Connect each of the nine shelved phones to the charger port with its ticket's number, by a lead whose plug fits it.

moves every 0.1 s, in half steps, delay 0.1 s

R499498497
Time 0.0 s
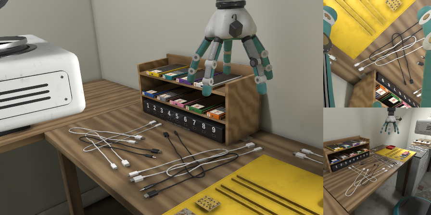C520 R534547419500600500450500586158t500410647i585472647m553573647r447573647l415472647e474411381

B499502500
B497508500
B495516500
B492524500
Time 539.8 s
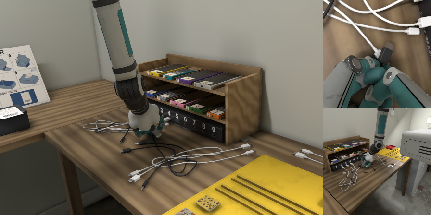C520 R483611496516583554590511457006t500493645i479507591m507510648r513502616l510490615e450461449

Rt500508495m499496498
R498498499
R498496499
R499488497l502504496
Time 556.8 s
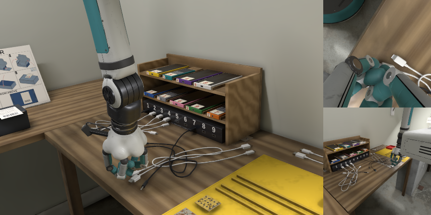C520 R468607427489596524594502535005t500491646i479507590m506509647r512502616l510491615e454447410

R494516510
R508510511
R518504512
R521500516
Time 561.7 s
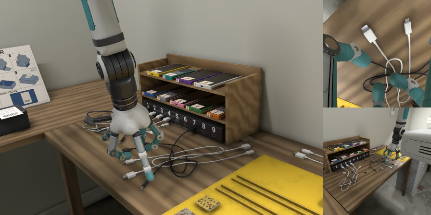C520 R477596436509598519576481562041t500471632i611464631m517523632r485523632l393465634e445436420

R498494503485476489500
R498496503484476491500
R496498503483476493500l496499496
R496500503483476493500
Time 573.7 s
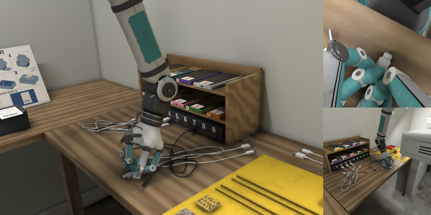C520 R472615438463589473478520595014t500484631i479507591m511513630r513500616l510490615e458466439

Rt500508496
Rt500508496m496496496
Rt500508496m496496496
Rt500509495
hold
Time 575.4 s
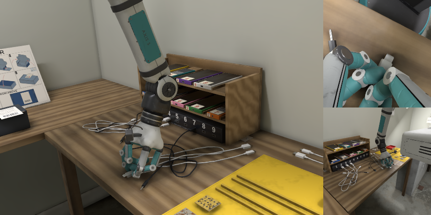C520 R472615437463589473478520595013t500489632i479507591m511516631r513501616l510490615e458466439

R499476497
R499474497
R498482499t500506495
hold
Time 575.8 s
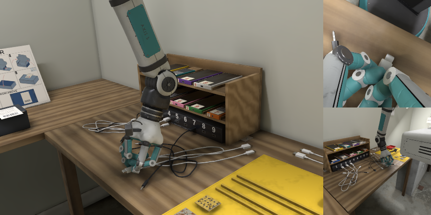C520 R472611437464589473478520595013t500489632i479507591m511516631r513501616l510490615e456462438

hold
hold
hold
R500496500500506500500
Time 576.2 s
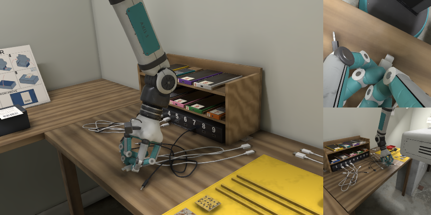C520 R472610438463589473478520595013t500489632i479507591m511516631r513501616l510490615e456462438

R498492503500514500500
R498488508502522501500
R496484511502528501500
R496482511502530501500
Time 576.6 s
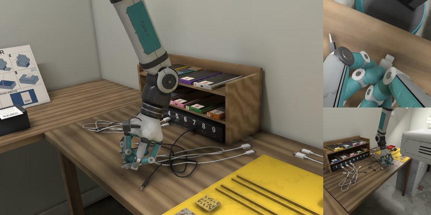C520 R472609439461589477487520597013t500489632i479507591m511516631r513501616l510490615e456461437

R496484511502530501500
R496484511502530501500
R496484511500530500500
R498486508500524500500
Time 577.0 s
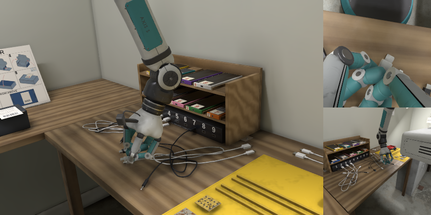C520 R471605443456589488513519597013t500489632i479507591m511516631r513501616l510490615e456458434

R497490505500518500500
R495494509496508495500
R494496510488500489500
R491498511480498482500
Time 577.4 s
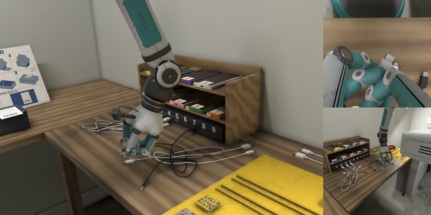C520 R471604444456589492523520595013t500489632i479507591m511516631r513501616l510490615e455456434

R490498513478498478500m497495497r499494495
R490496517480498475500
R488496521481498473500
R488496521485500473500
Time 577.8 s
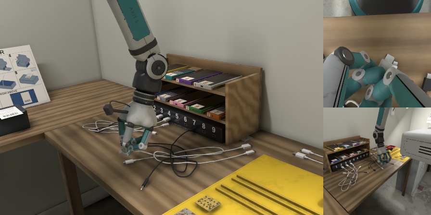C520 R469603448473593475527532591013t500489632i479507591m510517632r513501616l510490615e448452444

R488496521491500472500m498494496
R488496521494500474500
R487496523497502476500
R488496521502504476500t500506496
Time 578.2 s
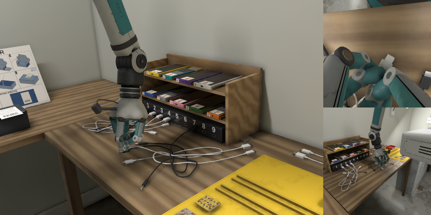C520 R468603452490595469533532589013t500489632i479507591m511517632r513501616l510490615e442449450

R487498520504506477500
R488498518507506479500
R489496519511508481500
R489498519511510484500
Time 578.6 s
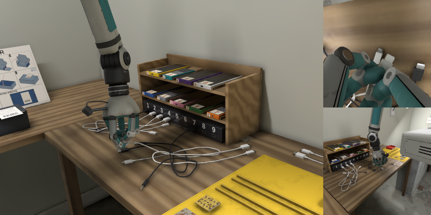C520 R465603458507596473542522588013t500489633i479507591m511517632r513501616l510490615e436445454

R489498519513510484500
R489498519516512488500
R491498520518514492500
R489498519520516493500
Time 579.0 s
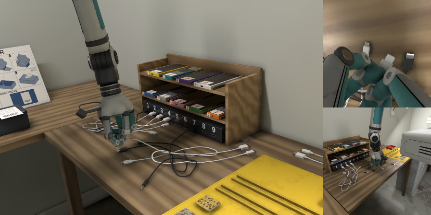C520 R463603463515597482551508586013t500490633i479507591m511517632r513501616l510490615e433443455

R489498519519516495500
R489498519519518499500
R492498518520520502500
R492498518519520504500
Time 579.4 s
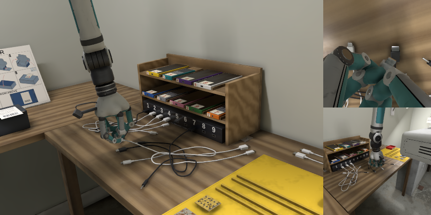C520 R461602469516599494562495578013t500490633i479507591m511516632r513501616l510490615e432442454

R490498517520520504500
R490498517519520506500
R490500517519520506500
R492500518518520508500
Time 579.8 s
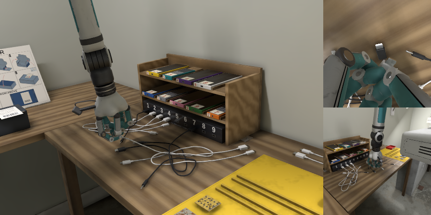C520 R460602473513599504572488568013t500490633i479507591m511517632r513501616l510490615e433441453

R492500518518520508500
R489500519517520510500
R489500519516520511500
R490500517516520511500
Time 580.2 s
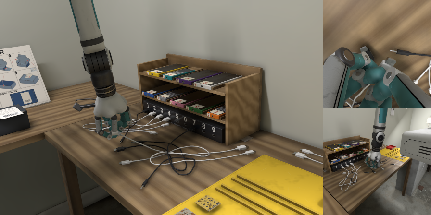C520 R457603479508598517584484552013t500490633i479507591m511517632r513501616l510490615e435442452

R492500518516520513500
R492502518515520515500
R491502520515520515500
R491502520515520518500
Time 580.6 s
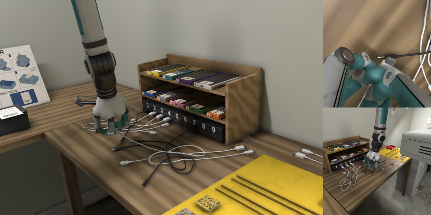C520 R456603483502596526591488539013t500490633i479507591m511517632r513501616l510490615e436443452

R492502518513518521500
R492504518511518522500
R492504518508518523500
R494502515507518524500
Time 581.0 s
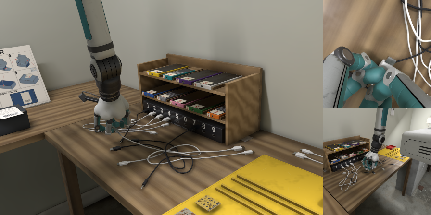C520 R454604488492593536597499524013t500490633i479507591m511517632r513501616l510490615e439447451

R497500510504516525500
R496500507503512520500
R496500507501510514500
R500500504501512507500
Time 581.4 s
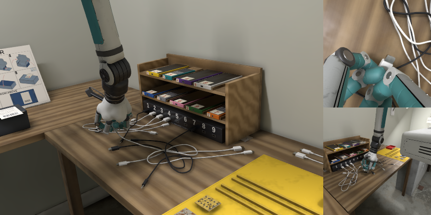C520 R452605492480589540598517512013t500490632i479507591m512517632r513501616l510490615e443451451

R505500498501516503500
R512500495500522500500
R516500493500528500500
R517500494500532500500
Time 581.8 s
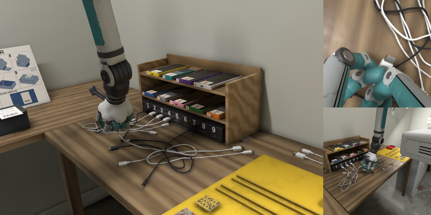C520 R454605492483589542598519500013t500490633i479507591m512517632r513501616l510490615e443451450

R518500496500532500500
R516500495501532498500
R516498495501532498500
R516498495500532500500
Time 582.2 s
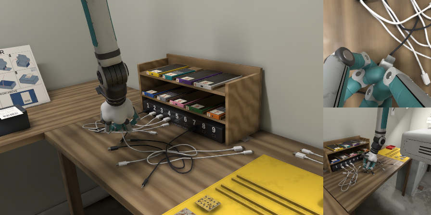C520 R458605492493589545595519476013t500490633i479507591m512517632r513501616l510490615e443450450

R516500495500532500500
R516500495500530500500
R516500495500530500500
R523500497501530498500
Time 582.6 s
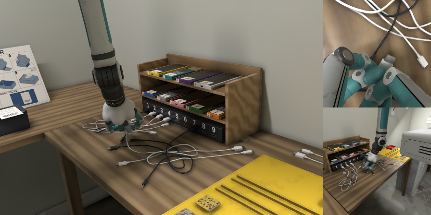C520 R462606491505589545585519452013t500490633i479507591m512517632r513501616l510490615e442450451

R529504498501528498500
R544508499500524500500
R556510502500518500500
R554510502500512500500
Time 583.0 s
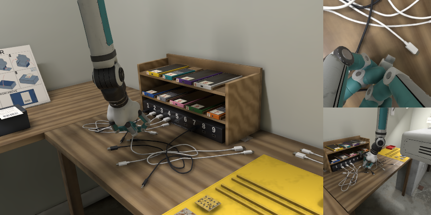C520 R469607491514589544575519437013t500490633i479507591m511516632r513501616l510490615e443452451

R539508499498508499500
R520502497
R505498498501502498500
hold
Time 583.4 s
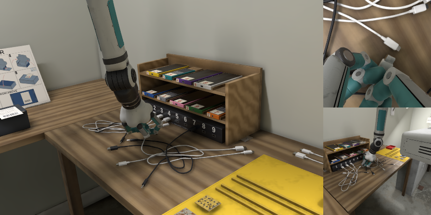C520 R478609492517589542571519432013t500490633i479507591m512517632r513501616l510490615e446455450

hold
R504498509496496500500
R509500521492494502500
R512502532489494503500
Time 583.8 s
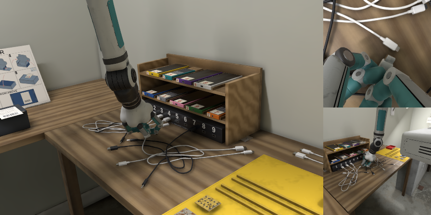C520 R479609492517590541572518432013t500490633i479507591m512517632r513501616l510490615e445455451

R515504536487492502500
R513504530488492500500
R509508517
R503508506498498499500
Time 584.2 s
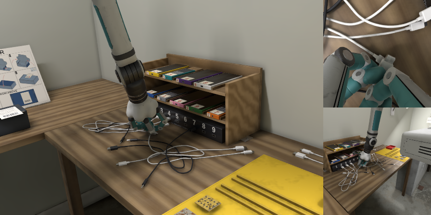C520 R482611500513593534575513435013t500490633i479507591m512517632r513501616l510490615e444458456

R500508500
R499504497500500500500
hold
Rm498496497
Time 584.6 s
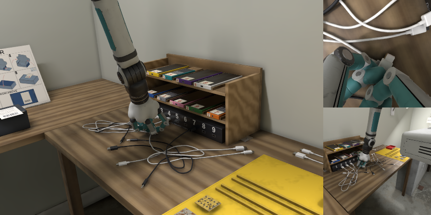C520 R482612501513593533576512436013t500490632i479507591m512517632r513501616l510490615e444459457

hold
hold
hold
Rm497495497
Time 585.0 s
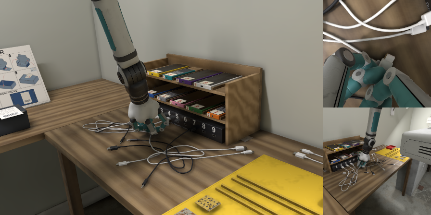C520 R482612501513593533575512436013t500490632i479507591m512517632r513501616l510490615e444459456

hold
hold
Rt500503497i501500501m498497498r500498498l501502499
hold
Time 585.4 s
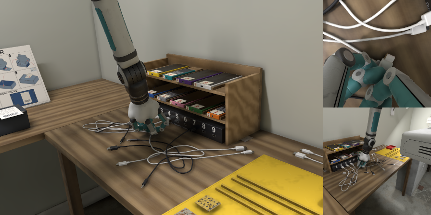C520 R482612501513593533575512436013t500490632i479507591m512517632r513501616l510490615e444459456

hold
Rr500498498
hold
Rm499498499r500498499
